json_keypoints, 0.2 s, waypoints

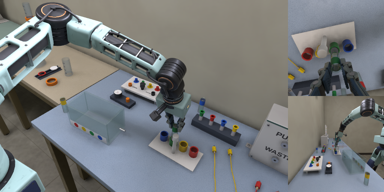R 524 -281 876, 31 -4 -95, 7 100 -1, 22. Base. Camera -23 -432 1443, 70 37 -62, 48 -88 2
{"arm": {"points": [486.5, -276.6, 990.2, 522.6, -302.2, 876.6, 525.8, -259.9, 876.0]}, "base": [0.0, 0.0, 0.000]}

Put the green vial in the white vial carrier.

{"arm": {"points": [486.5, -276.6, 984.5, 522.7, -300.2, 870.9, 525.5, -261.9, 870.4]}}
